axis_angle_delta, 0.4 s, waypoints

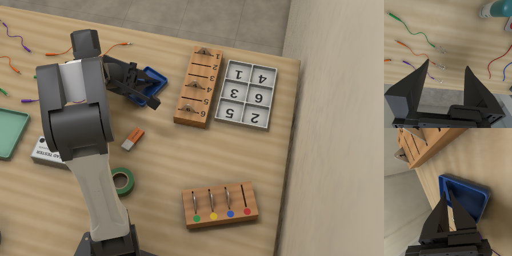R 477 -194 28, 66 -21 -72, -73 5 -68, 10. L 397 296 113, -1 -2 -100, 0 100 -2, 75. Camera -87 -493 890, 47 16 -87, 32 -95 0

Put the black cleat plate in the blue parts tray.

right position: -0.8 -0.1 -0.7; rotation: -0.45 -0.28 -0.84 0.3; gripper: 1.6
left position: 0.0 0.0 0.0
